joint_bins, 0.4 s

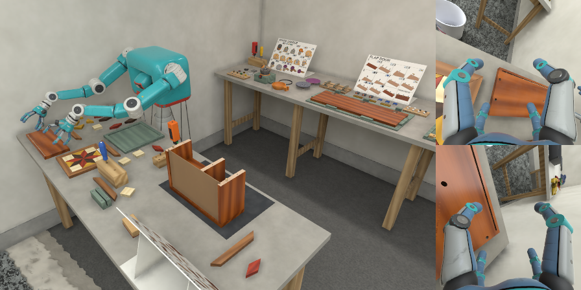R joints 54 13 14 42 21 -43 41, 767 -305 84, 80 14 -58, 42 -82 38, 110, tips 0 -62 123, 62 0 124, 0 62 124, -71 0 124. L joints 66 15 -50 54 -148 47 33, 714 40 116, 72 -26 -64, 60 -22 77, 106, tips 0 60 123, 60 0 123, 0 -60 124, -60 0 124. Torso joints 469. Base. Camera 993 1759 967, -55 -65 -52, -76 65 -2

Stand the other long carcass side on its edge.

114 127 142 166 125 89 166 191 128 133 128 122 128 128 128 123 128 127 128 128 128 128 128 128 128 128 128 214 128 128 128 128 128 128 128 128 128 128 128 128 128 128 128 128
